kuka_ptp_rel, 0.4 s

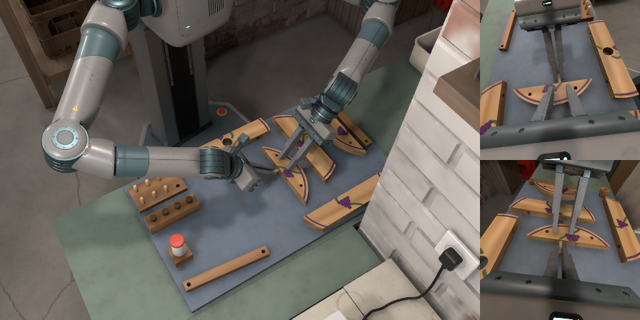R joints 76 54 -97 110 -77 36 -39, 570 -131 810, 13 70 -71, 99 -17 1, 8. L joints 83 24 -97 94 -77 50 -37, 581 -74 830, -10 -58 -81, -99 16 0, 31. Torso joints 638. Base. Camera 1108 -697 1966, -44 37 -81, 65 76 -1

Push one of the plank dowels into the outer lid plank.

R: PTP_REL {A1 1.46, A2 -1.66, A3 -1.59, A4 -0.20, A5 0.32, A6 -1.29, A7 1.20}
R: GRIP(0.0)
L: PTP_REL {A1 0.31, A2 0.12, A3 0.10, A4 0.33, A5 0.11, A6 0.14, A7 0.27}
L: GRIP(31.1)
SET_torso({t1 -4.0})
